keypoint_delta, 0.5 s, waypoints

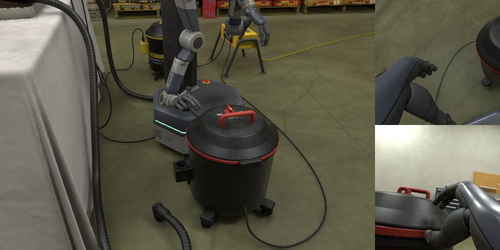R 35 631 1136, 65 31 -69, -8 -88 -47, 50, tips 15 14 124, 23 79 126, 6 79 125, -10 40 66, -21 39 60. L 281 397 1359, -14 99 -6, -77 -7 63, 96, tips 15 12 123, 21 -106 124, 4 -106 125, -13 -107 122, -28 -104 102. Camera 1015, -1 52 85, 100 1 0

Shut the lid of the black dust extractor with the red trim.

R515509484501495497502503502t501502500i500500500m501499501l501500500 L500499501
